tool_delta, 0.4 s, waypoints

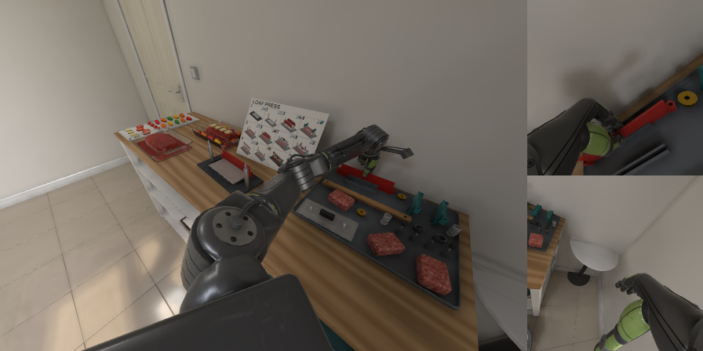R 339 135 -273, 0 100 0, 94 0 33, 96, tips 15 -12 123, 21 106 124, 4 106 125, -13 107 122, -28 104 102. L 429 441 593, -1 100 1, -66 0 -75, 0, tips 15 -39 124, 25 -53 126, 6 -54 125, -10 -41 61, -21 -39 55. Base. Head 71 37. Camera 499, 0 61 80, 100 0 0

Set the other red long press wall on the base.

R500500499500500500500 L499500460500500500501t501490497i498507497m500503498r500500496l500500498 B500500500
